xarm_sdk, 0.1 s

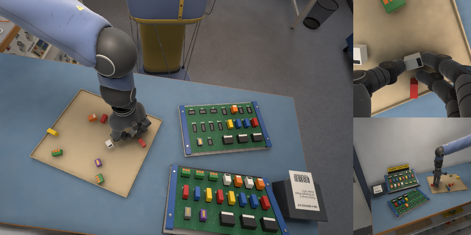R 743 -187 37, 0 -1 -100, -52 86 -1, 18, tips 0 -21 176, 15 23 179, -15 16 177. Camera 986 -111 657, -42 13 -90, 12 99 9
arm.set_servo_cartesian([742.6, -187.0, 36.8, -179.7, 0.0, -148.9])
arm.set_gripper_position(100)
arm.move_thumb(0.0, -21.1, 176.4)
arm.move_index(15.2, 22.7, 178.5)
arm.move_middle(-15.2, 16.1, 176.8)

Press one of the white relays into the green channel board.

arm.set_servo_cartesian([743.1, -186.7, 36.0, -179.7, 0.0, -149.0])
arm.set_gripper_position(1)
arm.move_thumb(0.0, -5.4, 168.5)
arm.move_index(15.2, 7.4, 172.3)
arm.move_middle(-15.2, 7.3, 172.8)
